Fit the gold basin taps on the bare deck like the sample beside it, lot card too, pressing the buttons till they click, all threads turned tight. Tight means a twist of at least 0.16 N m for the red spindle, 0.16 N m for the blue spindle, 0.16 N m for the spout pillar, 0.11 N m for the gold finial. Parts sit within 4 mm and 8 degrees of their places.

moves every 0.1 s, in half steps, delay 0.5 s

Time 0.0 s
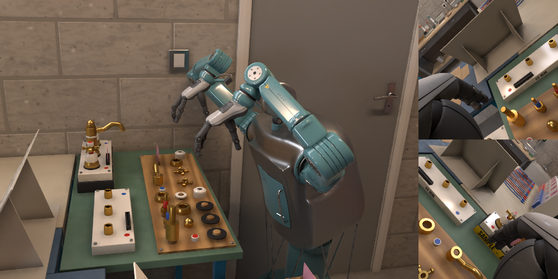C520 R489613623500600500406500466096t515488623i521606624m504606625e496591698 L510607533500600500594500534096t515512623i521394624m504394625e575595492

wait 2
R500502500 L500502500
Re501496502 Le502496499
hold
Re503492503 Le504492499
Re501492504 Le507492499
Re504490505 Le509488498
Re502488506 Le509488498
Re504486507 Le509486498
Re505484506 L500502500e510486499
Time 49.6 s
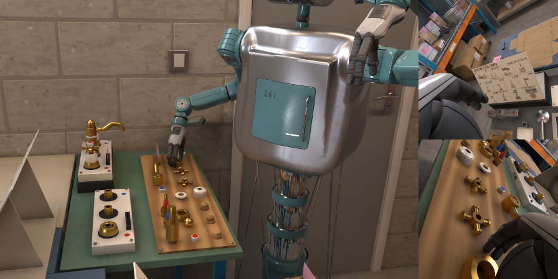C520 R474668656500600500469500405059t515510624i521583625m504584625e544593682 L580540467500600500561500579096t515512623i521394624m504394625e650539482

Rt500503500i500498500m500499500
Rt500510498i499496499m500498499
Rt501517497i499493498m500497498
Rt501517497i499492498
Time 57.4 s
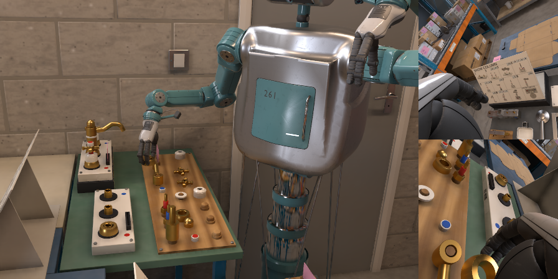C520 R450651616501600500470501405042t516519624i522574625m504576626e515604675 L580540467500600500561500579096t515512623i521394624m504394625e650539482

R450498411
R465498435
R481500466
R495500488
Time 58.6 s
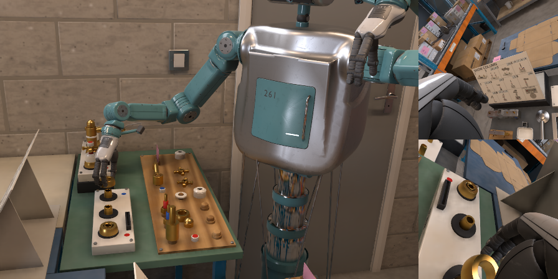C520 R424651571500600500470500405042t516519624i522574625m504576626e482609641 L580540467500600500561500579096t515512623i521394624m504394625e650539482

R500522500
R500524500
R502516499
hold
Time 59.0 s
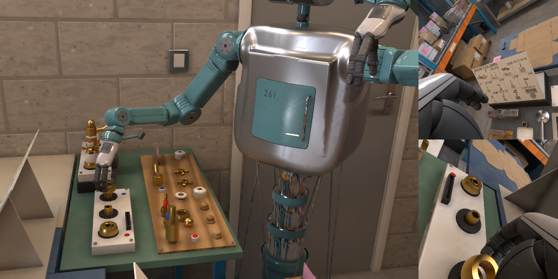C520 R424656571500600500470500405042t516519624i522574625m504576626e483610641 L580540467500600500561500579096t515512623i521394624m504394625e650539482

hold
hold
Rt501508499i499495500m500496499
R500500500500498500500t500501500i500499500m500499500
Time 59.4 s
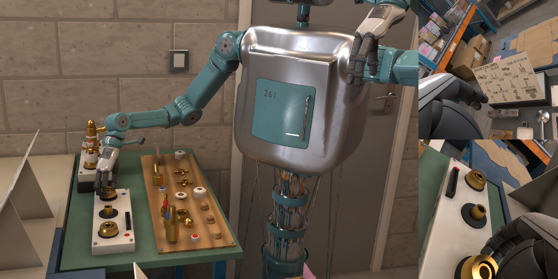C520 R424661571500600500470500405042t516519624i522574625m504576626e484611640 L580540467500600500561500579096t515512623i521394624m504394625e650539482

R500500500500496500500t500499500i500501500m500501500
R500496500t500499500i500502500m500502500
R500476500500502500500t500498500i500503500m500503500
R506456498t500498500i500503500m500503500
R538456486500492500500t500495500i500505500m500505500
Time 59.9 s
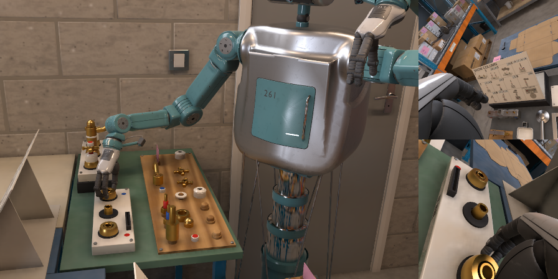C520 R424661571500600500470500405042t516518624i521575625m504576626e484611640 L580540467500600500561500579096t515512623i521394624m504394625e650539482

R573468474500478500500
R595480466500470500500e523512509
R602486463500466500500e524514503
R605488460500466500500i500501500
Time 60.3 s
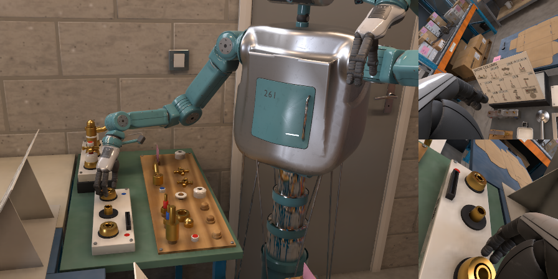C520 R425658571500600500470500405047t516516624i521577625m504578626e484611640 L579540467500600500561500579096t515512623i521394624m504394625e650539482

R604488461499468498500
R602488463500468497500
R598490466502468499500
R579490472500474500500
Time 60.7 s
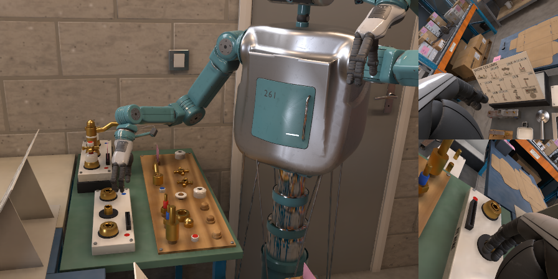C520 R440652566499600500486500401055t515512624i521581625m504583626e486612643 L580540467500600500561500579096t515512623i521394624m504394625e650539482

R554494480499482498500
R528496489
hold
hold
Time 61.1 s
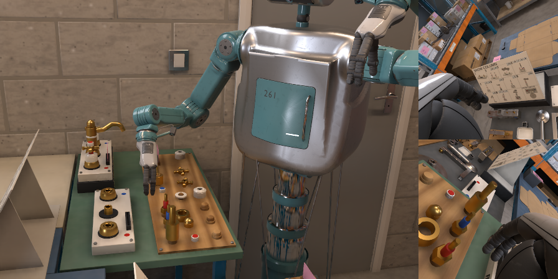C520 R463649557500600500511500401056t516511624i521582625m504583626e490614643 L580540467500600500561500579096t515512623i521394624m504394625e650539482

hold
R499524498t500505500i500495500m500495500e512506495
R499550498e519510497
R500564500t500505500i500495500m500495500e520510499
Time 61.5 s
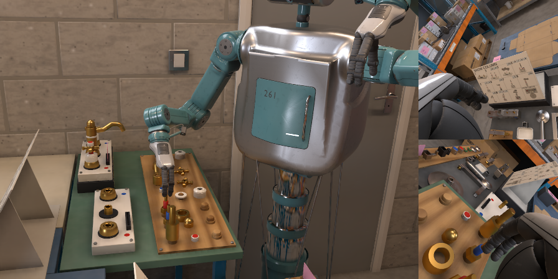C520 R473648554500600500521500402056t516511624i521582625m504583626e491615641 L580540467500600500561500579096t515512623i521394624m504394625e650539482

R501564502t499504500i500496500m500496500
R500556500t500504500m500498500
R500544500t500501500m500498500
R500524500t500502500i500498500m500498500
R500508500t499500500i499500500m500499500
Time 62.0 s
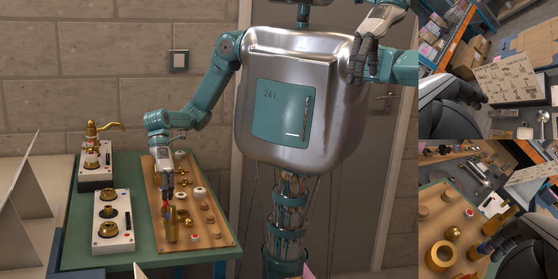C520 R473653554500600500521500402050t516515624i521579625m504579626e493616641 L580540467500600500561500579096t515512623i521394624m504394625e650539482

hold
Ri500501500
Rt500503500i500497500m500497500
Rt500505500i500495500m500494500
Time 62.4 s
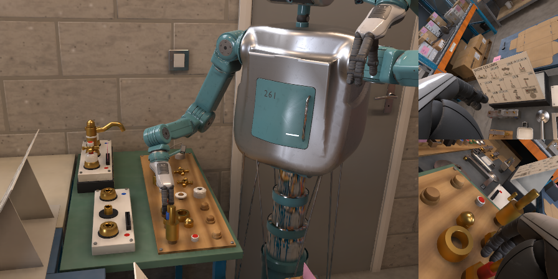C520 R473665554500600500521500402042t515519624i521575625m504576626e496617640 L580540467500600500561500579096t515512623i521394624m504394625e650539482

Ri500495500
Rt500505500i500495500m500494500
Rt500504500i500495500m500494500
Rt500504500i500495500m500494500
Rt501500500i500495500m500494500
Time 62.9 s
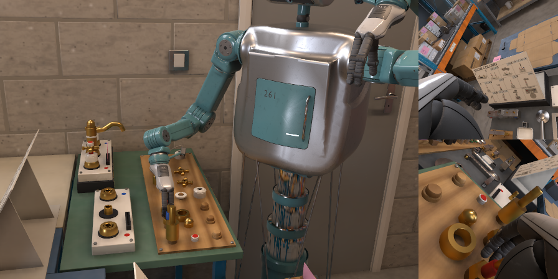C520 R473666554500600500521500402039t515520624i521573625m504573626e496617640 L580540467500600500561500579096t515512623i521394624m504394625e650539482

Rt500501500i500499500m500498499
Rt501509498i500496499m500497498
Rt501518495i500493497m501496497
Rt501523493i500489496m501493497
